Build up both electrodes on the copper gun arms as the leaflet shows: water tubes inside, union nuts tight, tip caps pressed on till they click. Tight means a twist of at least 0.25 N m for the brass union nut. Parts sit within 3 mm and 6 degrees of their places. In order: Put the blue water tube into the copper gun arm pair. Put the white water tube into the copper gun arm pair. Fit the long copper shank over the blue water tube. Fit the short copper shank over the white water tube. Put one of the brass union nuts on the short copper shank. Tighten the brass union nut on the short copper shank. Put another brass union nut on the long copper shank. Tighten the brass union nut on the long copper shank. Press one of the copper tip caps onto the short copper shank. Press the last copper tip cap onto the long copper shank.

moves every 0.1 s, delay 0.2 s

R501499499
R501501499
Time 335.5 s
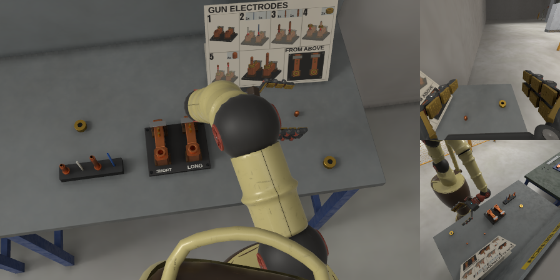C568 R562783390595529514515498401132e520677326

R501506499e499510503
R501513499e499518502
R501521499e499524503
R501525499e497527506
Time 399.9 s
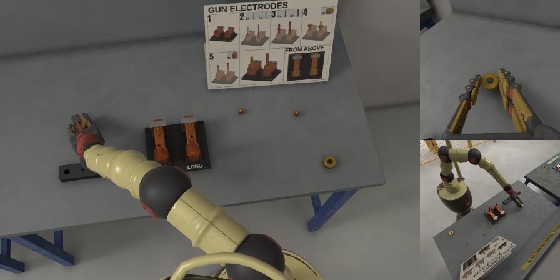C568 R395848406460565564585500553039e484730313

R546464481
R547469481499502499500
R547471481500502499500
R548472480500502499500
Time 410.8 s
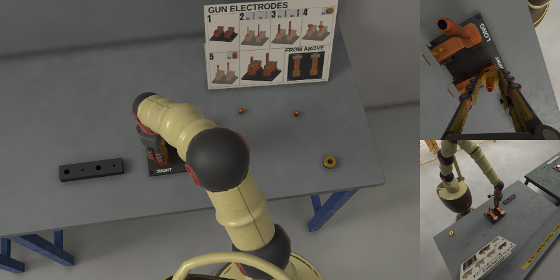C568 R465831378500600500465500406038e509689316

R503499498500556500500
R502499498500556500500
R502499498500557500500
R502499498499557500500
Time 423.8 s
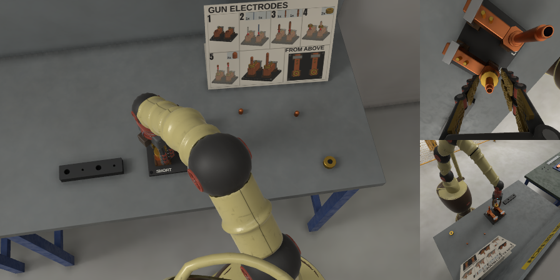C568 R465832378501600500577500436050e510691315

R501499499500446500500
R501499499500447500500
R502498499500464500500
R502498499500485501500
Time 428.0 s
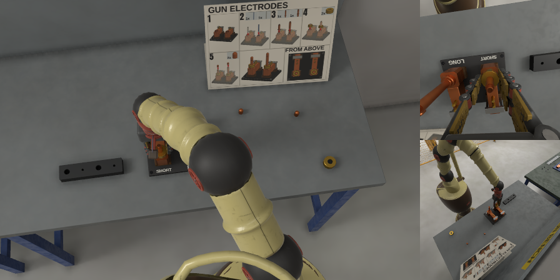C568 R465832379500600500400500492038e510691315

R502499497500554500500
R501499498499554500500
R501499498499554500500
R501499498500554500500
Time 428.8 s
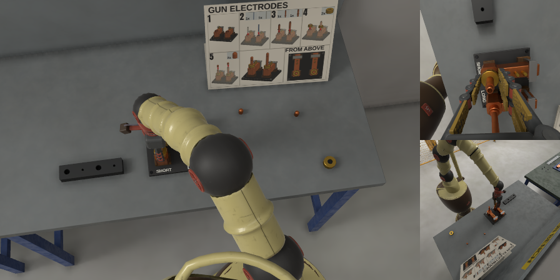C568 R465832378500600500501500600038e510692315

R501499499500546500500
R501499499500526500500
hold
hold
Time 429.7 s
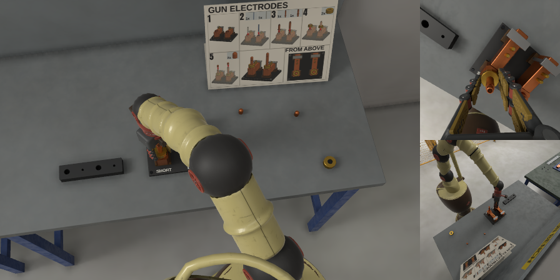C568 R465832378500600500567499574038e510692315

hold
R502497499500499500500
R501498499500482500500
R501498499500462500500
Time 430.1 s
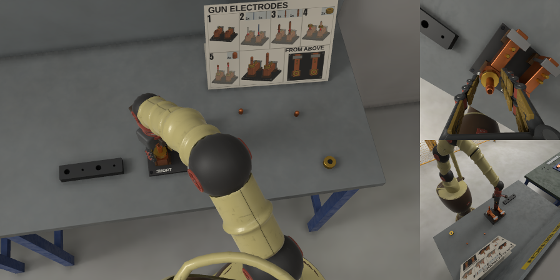C568 R465832378501600500567499574050e510692315

R501499499500449500500
R502498500499446500500
R502498500499446500500
R502498500500447501500
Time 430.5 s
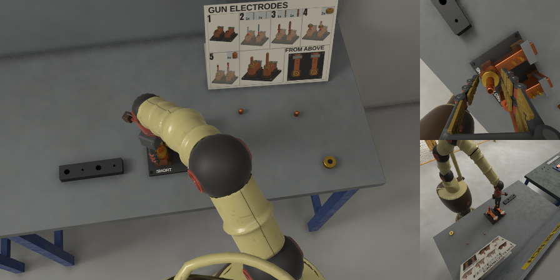C568 R465832378501600501527499596050e510692315

R501499499500446501500
R501499499500446500500
R501499499500446500500
R502498499500446500500
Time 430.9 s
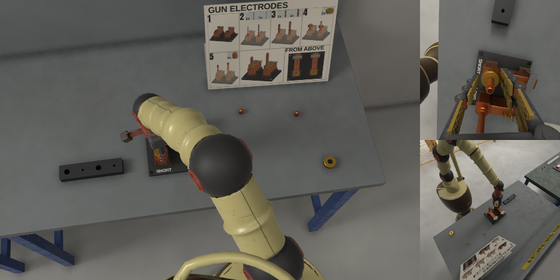C568 R465832378500600500451500587050e510692315

R502498499499447500500
R502498500499447500500
R501499500500446500500
R501499500500446500500
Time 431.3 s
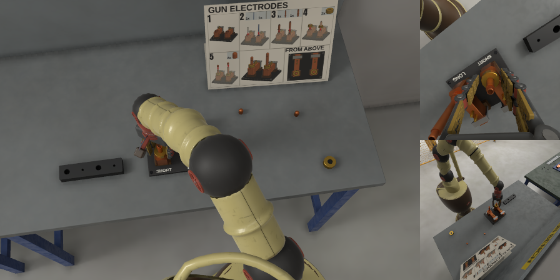C568 R465832378500600500404500528050e510692315

R501498499500446500500
R502498499500446501500
R502498499500446501500
R502498500500447500500
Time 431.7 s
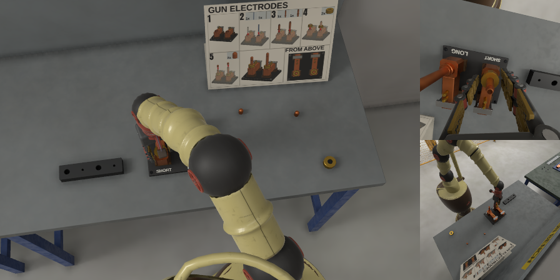C568 R465832378501600500412501452050e510692315

R501498500500447500500
R501499500500446500500
R501498500500446500500
R501498499500446500500
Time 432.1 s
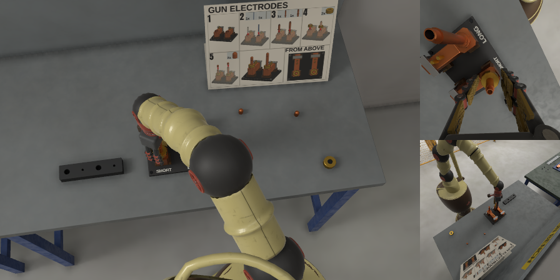C568 R465832378501600500471500404050e510692315

R501498499500446501500
R501498499500446501500
R502498500500446500500
R501498500500446500500
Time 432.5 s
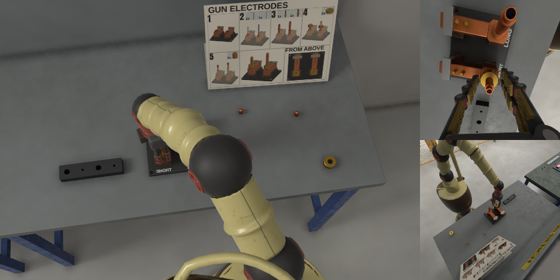C568 R465832378501600500547500412050e510692315

R501499500500447500500
R501498499500447500500
R502498499500446500500
R502498499500447501500
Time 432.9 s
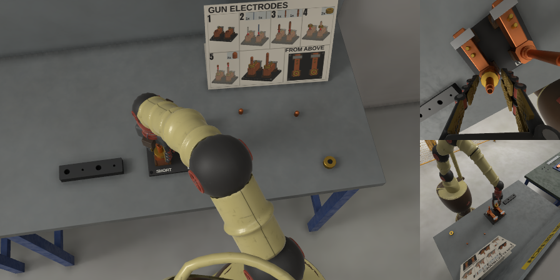C568 R465832378501600500596499470050e510692315

R502499500500464501500
R501499500500485500500
hold
R501498499500500500500
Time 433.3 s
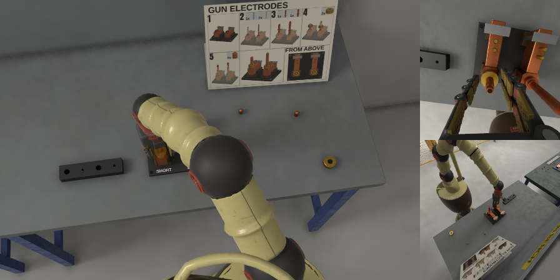C568 R465832378500600500592500538050e510692315

hold
R502498499500500500478
hold
hold
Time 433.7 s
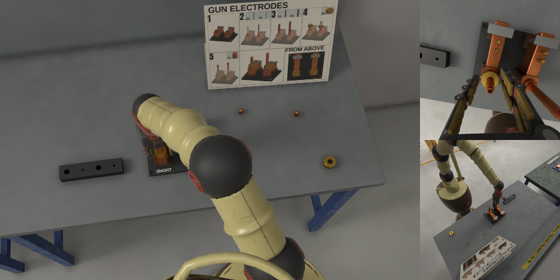C568 R465832378501600500591499541050e510692315

hold
hold
hold
hold
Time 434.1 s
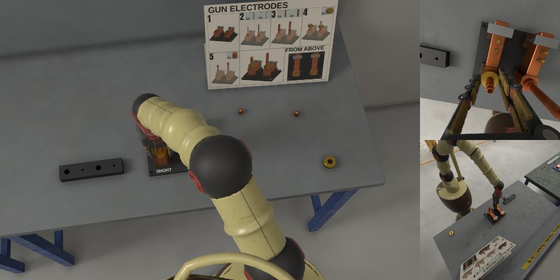C568 R465832378501600500591499541039e510692315

hold
R502498500500502501500
R502498500500518500500
R501498500500538500500
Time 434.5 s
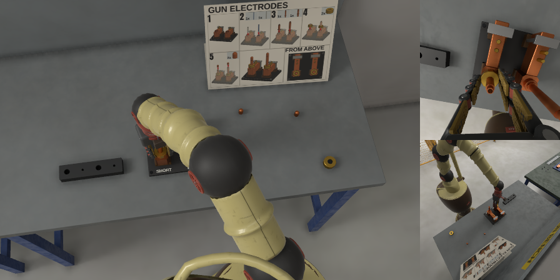C568 R465832378501600500591499541038e510692315

R502498500500550500500
R502498500500554500500
R502498500500554500500
R502498500500554500500
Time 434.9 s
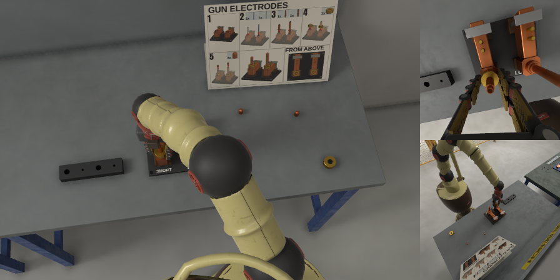C568 R465832378500600500599500487038e510692315

R502498500500554500500
R503498500500554500500
R503498499500554500500
R503498499500554499500
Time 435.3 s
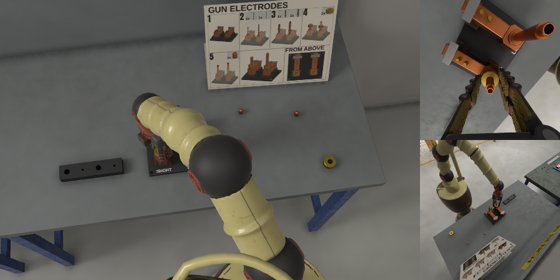C568 R464832378500600500561500421038e510693315

R503498499500554499500
R503498499500554499500
R503498499500554500500
R503498498500554500500
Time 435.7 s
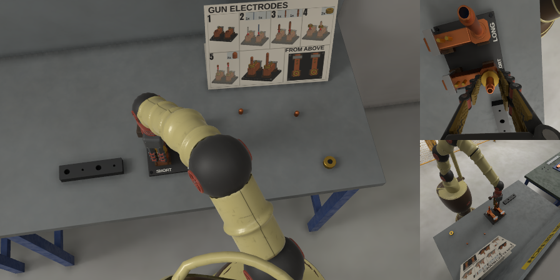C568 R464832378500600500488500401038e510693315

R503498498500554499500
R503498498500554499500
R503498498500554499500
R503498498500555500500
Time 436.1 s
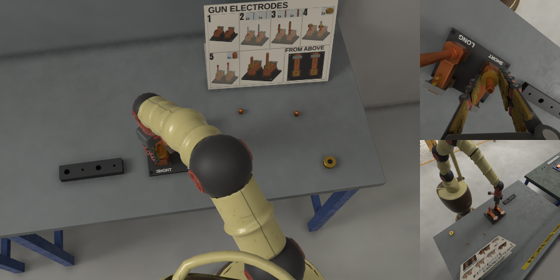C568 R465832378500600500422500438038e510693315

R502498498500555500500
R502498498500554500500
R502498498500554500500
R502498498500554500500
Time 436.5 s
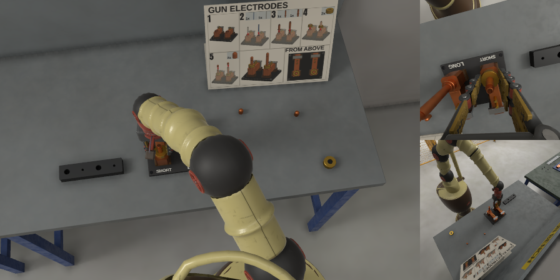C568 R465832378500600500401500512038e510693314

R502498498500554500500
R501498498500554500500
R501498498500554500500
R501498498500554500500
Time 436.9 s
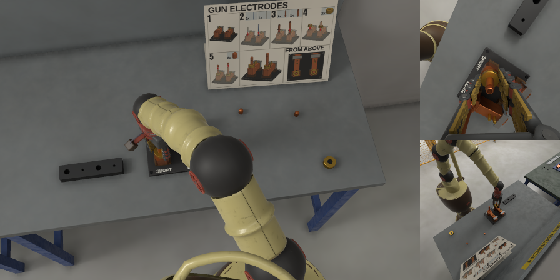C568 R465832378500600501430500572038e510693314

R501498498500554500500
R501498499500554500500
R501498499500554500500
R501498499500552500500
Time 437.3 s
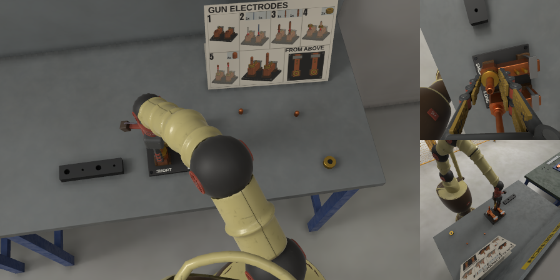C568 R465832378500600500501500600038e510693314

R501498499500536500500
R501498499500516500500
hold
hold
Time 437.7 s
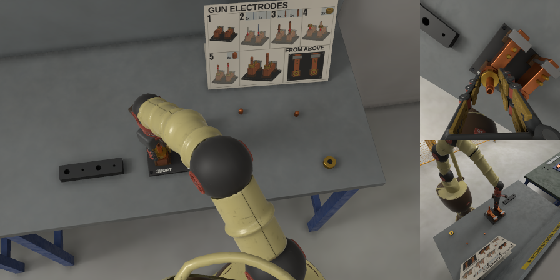C568 R465832378500600500566500575038e510693314

hold
hold
R501498499500500500512
hold
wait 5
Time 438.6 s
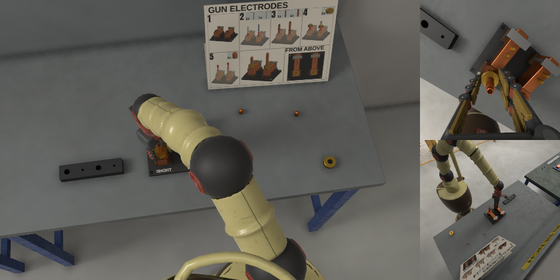C568 R465832378501600500567500574041e510693314

hold
R502499500500492500500
R502499500500472500500
R501498500500455500500
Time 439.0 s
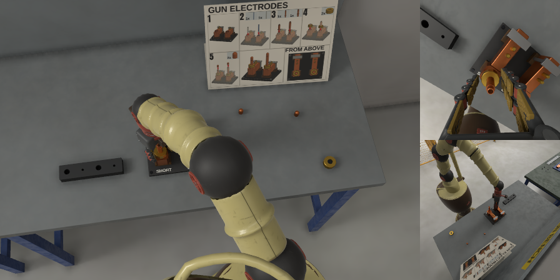C568 R465832378501600500567499574050e510693314

R501498499500447501500
R501498499500446501500
R502498499500447500500
R502498500500447500500
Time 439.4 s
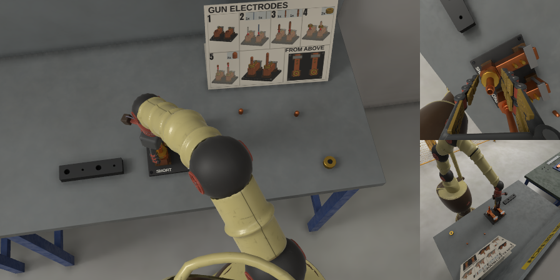C568 R465832378501600500528499596050e510693314

R502499500499447500500
R502499499499447500500
R501498499500447500500
R501498499500446500500
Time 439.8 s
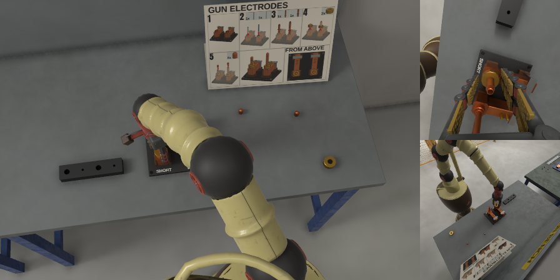C568 R465832378500600500444500583050e510693314

R501498500500446500500
R501499500500447500500
R502498500500447501500
R502498499500447501500
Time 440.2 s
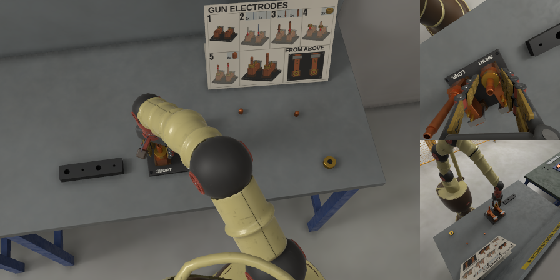C568 R465832378501600500402501520050e510693314

R502498500500447500500
R501499499500447500500
R501498500500446500500
R501498500500446500500
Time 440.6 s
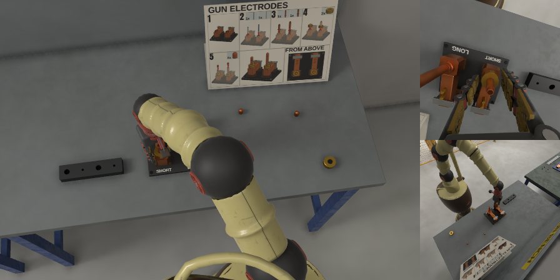C568 R465832378500600500416500446050e510693314

R501498500500447500500
R501499499500447500500
R501498499500447500500
R502498499500447500500
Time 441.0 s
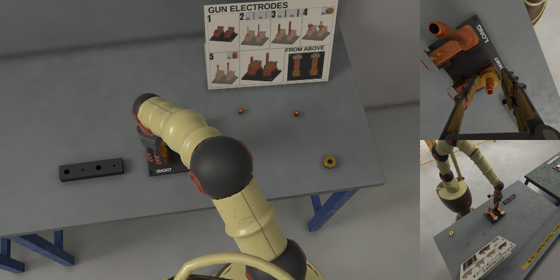C568 R465832378501600500478500403050e510693314

R502498500500447501500
R502499500500447501500
R501498500500447500500
R501498499500454500500
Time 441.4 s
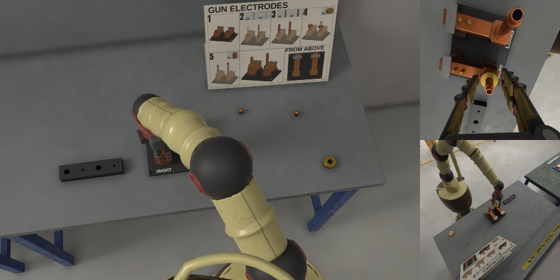C568 R465832378501600500552500415050e510693314

R501498499500474500500
hold
hold
R501498500500500500478
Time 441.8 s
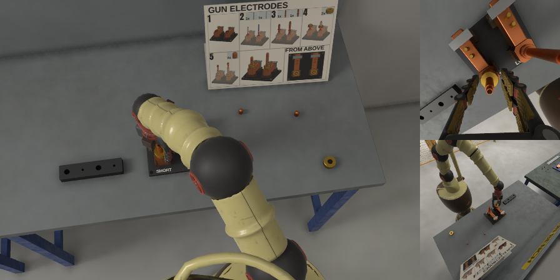C568 R465832378501600500592499460050e510693314

hold
hold
hold
hold
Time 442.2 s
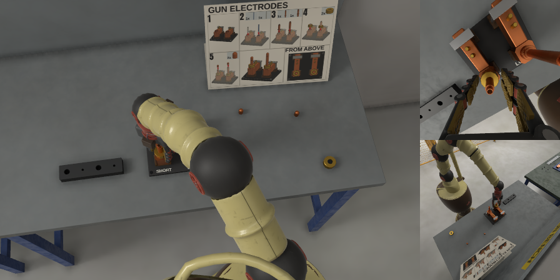C568 R465832378501600500592499461050e510693314

hold
hold
hold
hold
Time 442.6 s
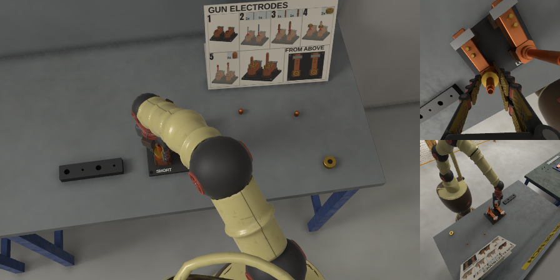C568 R465832378501600500592499461038e510693314

hold
R502499499500502500500
R502499499500518500500
R502499499500538500500
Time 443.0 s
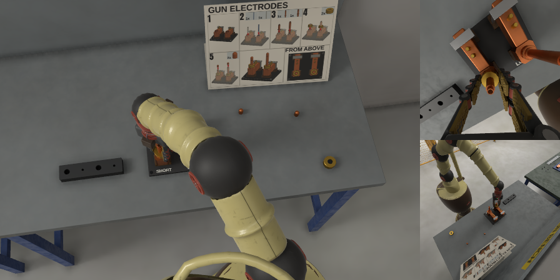C568 R465832378501600500592499461038e510693314

R502499499500550500500
R502499499500553500500
R502499499500554500500
R502499498500554500500
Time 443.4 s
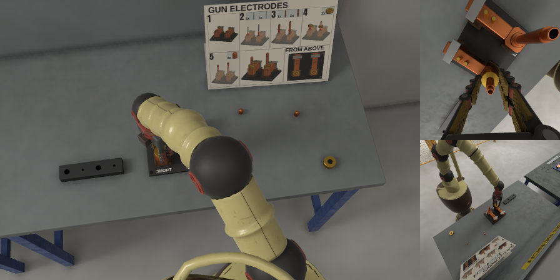C568 R465832378501600500566500425038e510693314

R502499498500554500500
R502499498500554500500
R502499498501554500500
R502499498500553500500
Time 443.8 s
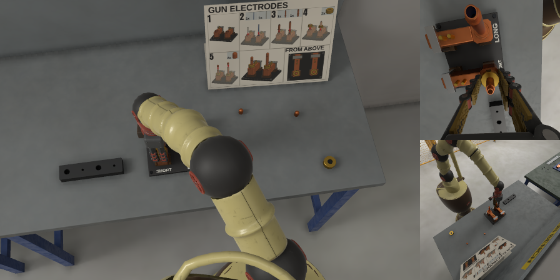C568 R465832378500600500494500400038e510693314

R502499498500553499500
R502499498500553499500
R502499498500554499500
R502499498500554499500
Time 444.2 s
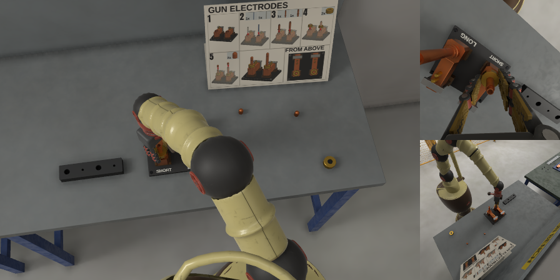C568 R465832378500600500426500433038e510693314

R502499498500554499500
R502499498500553499500
R502499499500553499500
R502499499500553499500
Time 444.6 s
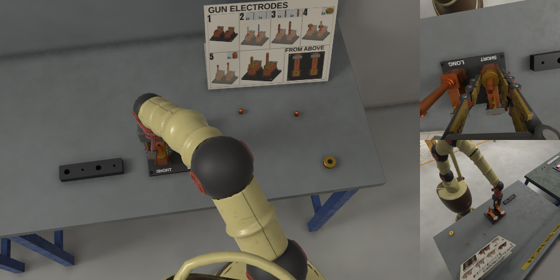C568 R465833378500600500400500505038e510693314

R502499499500554499500
R502499499500554500500
R502499499500553500500
R502499499500553500500
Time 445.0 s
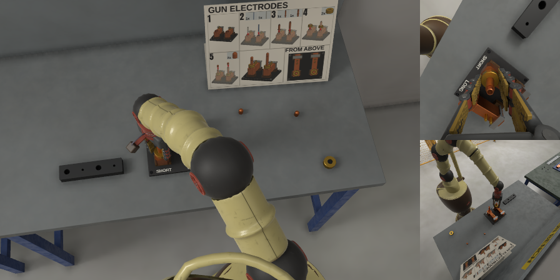C568 R465833378500600501432500573038e510693314

R502499499500554500500
R501498499500489500500
R502498500
hold
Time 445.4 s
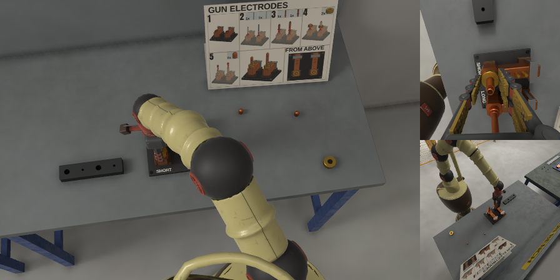C568 R465833378500600500491500600038e510693314

hold
hold
R501498499501514500500
R501498499501527500500
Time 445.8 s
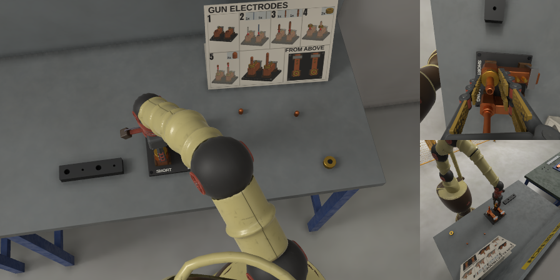C568 R465833378500600500473500596038e510693314

R501498499500524500500
hold
R502498500
hold
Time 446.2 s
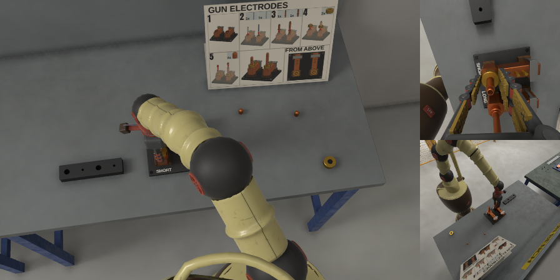C568 R465833378501600500497500600038e510694314

R502498500501502501518
hold
hold
hold
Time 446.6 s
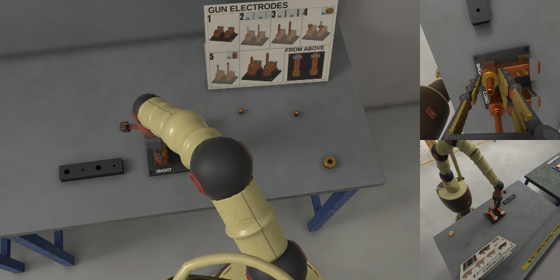C568 R465833378500600500499500600038e510693314

hold
hold
hold
hold
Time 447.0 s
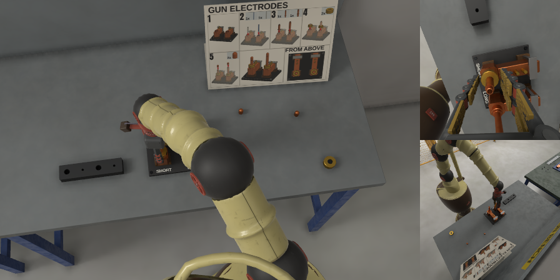C568 R465832378500600501500499600051e511693314

hold
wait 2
R502488499500500500506
R501476499
R501465501500500501500
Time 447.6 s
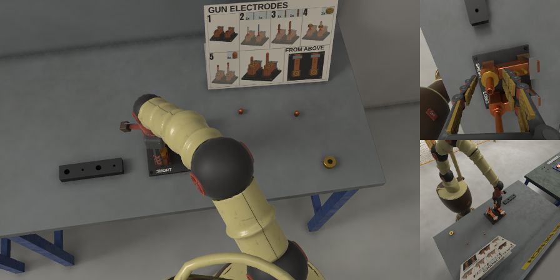C568 R465833378500600501500499600056e510693314

R502461503500499502500
R503453510500499504500
R506448514499499506500
R511446517499500507500
